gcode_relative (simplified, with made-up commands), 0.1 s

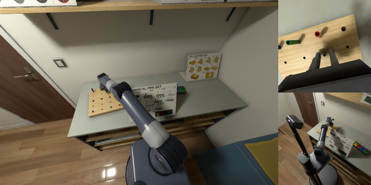R 695 346 877, 21 3 -98, 15 -99 0, 30. Base. Head -9 49. Camera 19 142 1598, 64 -11 -76, -16 -99 0

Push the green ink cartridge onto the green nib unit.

G91 G1 X0.0 Y0.0 Z0.0 A0.0 B0.0 C0.0 S0.0
